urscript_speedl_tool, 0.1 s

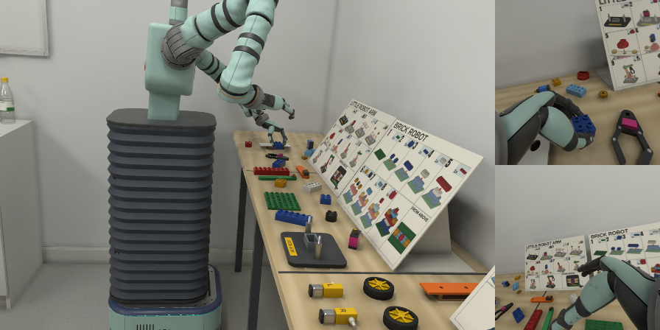R 89 199 1252, 10 54 84, 99 0 -12, 81, tips 13 -10 103, 18 89 104, 3 90 105. L 160 423 1817, 16 82 -55, -96 -1 -29, 27, tips 13 -19 104, 18 -58 105, 3 -59 105. Base. Camera 464, 2 28 96, 100 -7 0

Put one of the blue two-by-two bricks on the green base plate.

speedl(in_tool([0.000, 0.000, 0.000, 0.00, 0.00, 0.00]), a=5) # right
rq_move(0) # right
set_thumb([0.000, 0.000, 0.000]) # right
set_index([0.000, 0.000, 0.000]) # right
set_middle([0.000, 0.000, 0.000]) # right
speedl(in_tool([-0.007, 0.002, 0.002, 0.00, 0.69, 0.02]), a=5) # left
rq_move(215) # left
set_thumb([0.000, 0.000, 0.000]) # left
set_index([0.000, 0.000, 0.000]) # left
set_middle([0.000, 0.000, 0.000]) # left
set_base([0.000, 0.000, 0.00])
